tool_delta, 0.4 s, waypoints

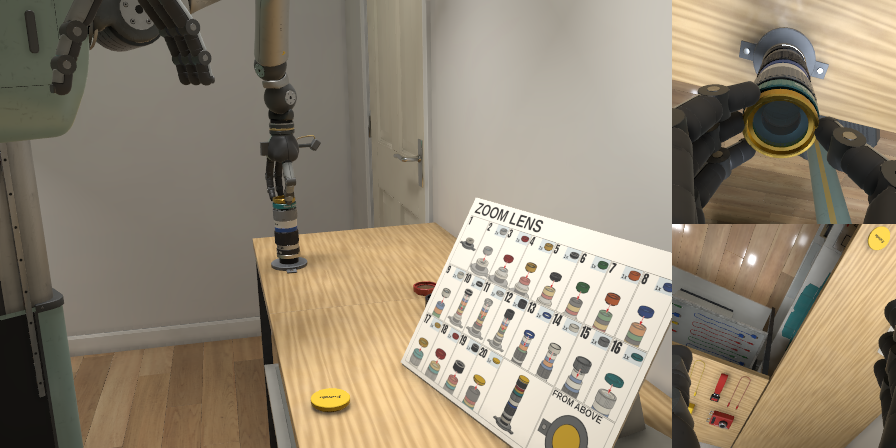R -215 15 752, 0 100 0, 77 0 64, 126, tips 0 -75 145, 23 74 147, 0 74 147, -23 74 147. L -139 334 1652, -2 100 0, 35 1 -94, 46, tips 0 30 144, 23 -25 146, 0 -34 147, -23 -27 146. Base. Camera 1363, -1 24 97, 100 5 0

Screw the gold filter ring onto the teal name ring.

R500500500 L500499506499501500485t500480494i500506499m500518497r500509498 B500500500
